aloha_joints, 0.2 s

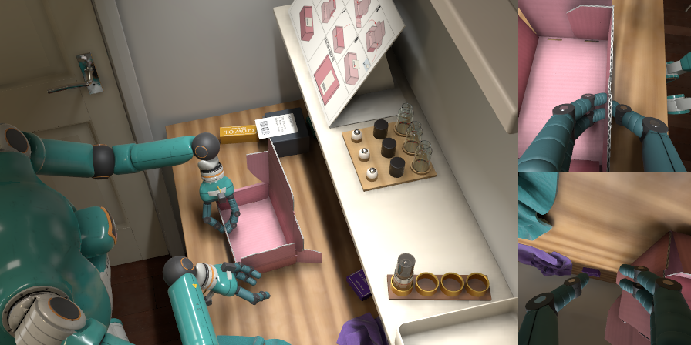R joints 50 46 -67 125 7 -93 -16, 459 -150 89, 73 -11 -67, -5 98 -21, 43, tips 0 -31 146, 12 29 146, -12 29 146. L joints 41 23 -20 87 60 -94 28, 461 77 41, -6 -50 -87, -99 13 -1, 0, tips 0 11 144, 12 -3 145, -12 -3 144. Torso joints 481. Base. Camera 208 -948 1595, 21 58 -79, 91 -40 -6
[0.708, 0.395, -0.353, 1.523, 1.051, -1.641, 0.497, 0.00, 0.000, 0.011, 0.144, 0.012, -0.003, 0.145, -0.012, -0.003, 0.144, 0.879, 0.800, -1.168, 2.186, 0.127, -1.630, -0.284, 0.34, 0.000, -0.031, 0.146, 0.012, 0.029, 0.146, -0.012, 0.029, 0.146, 0.481, 0.000, 0.000, 0.000]

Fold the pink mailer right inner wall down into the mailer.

[0.702, 0.392, -0.362, 1.506, 1.037, -1.632, 0.489, 0.00, 0.000, -0.010, 0.132, 0.012, 0.014, 0.137, -0.012, 0.011, 0.137, 0.853, 0.696, -1.082, 2.165, 0.116, -1.704, -0.130, 0.34, 0.000, -0.031, 0.146, 0.012, 0.029, 0.146, -0.012, 0.029, 0.147, 0.480, 0.000, 0.000, 0.000]
